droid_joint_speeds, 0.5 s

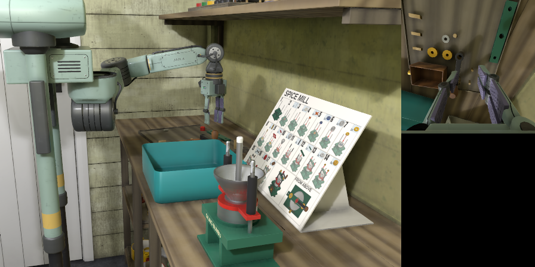R joints -80 100 79 94 -102 -101 55, 667 276 112, -1 -1 -100, 94 33 -1, 42. Torso joints 597. Base. Camera 194 -1147 448, 28 93 -25, 96 -28 1

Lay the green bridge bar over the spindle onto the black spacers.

[0.24, -0.08, 0.14, -0.78, 0.20, 0.05, 0.83, 0.65, 0.000, 0.000, 0.000, 0.000]
